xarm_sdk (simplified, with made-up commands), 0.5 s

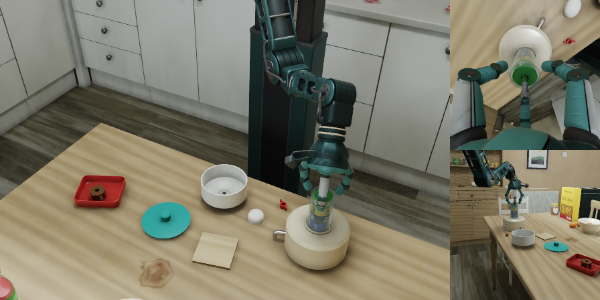R 407 383 193, 0 1 -100, -94 -33 0, 67, tips 0 -42 153, 36 21 153, -36 21 152. Camera 1231 670 1009, -64 -44 -63, -56 83 -1
arm.set_servo_cartesian([407.0, 383.2, 193.3, -179.9, 0.3, -70.8])
arm.set_gripper_position(385)
arm.move_thumb(0.0, -42.1, 152.6)
arm.move_index(35.9, 20.7, 152.8)
arm.move_middle(-36.2, 20.9, 152.4)

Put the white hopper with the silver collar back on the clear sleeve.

arm.set_servo_cartesian([406.3, 364.5, 262.0, -180.3, 0.1, -73.3])
arm.set_gripper_position(754)
arm.move_thumb(0.0, -74.9, 152.8)
arm.move_index(65.7, 37.7, 153.1)
arm.move_middle(-66.1, 37.9, 152.7)
